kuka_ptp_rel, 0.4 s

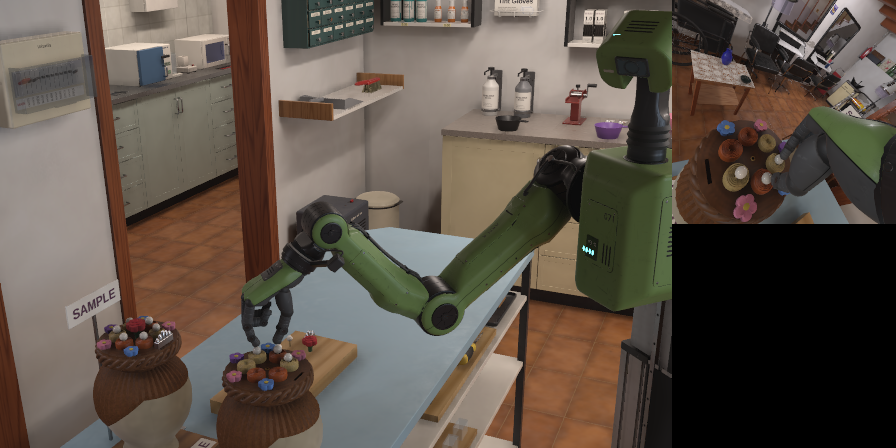R joints 46 4 92 -98 3, 657 -194 1090, 5 -3 -100, 100 -8 5, 11, tips 14 28 124, 15 65 125, 6 44 74, -10 40 66. Torso joints 762. Base. Camera 979 1012 1734, -33 -88 -33, -93 36 -3

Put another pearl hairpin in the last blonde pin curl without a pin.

PTP_REL {A1 2.70, A2 6.12, A3 0.77, A4 -3.53, A5 10.75}
GRIP(22.3)
SET_thumb({thumb_x -1.0, thumb_y -3.4, thumb_z 0.0})
SET_index({index_x -0.1, index_y 1.2, index_z -0.2})
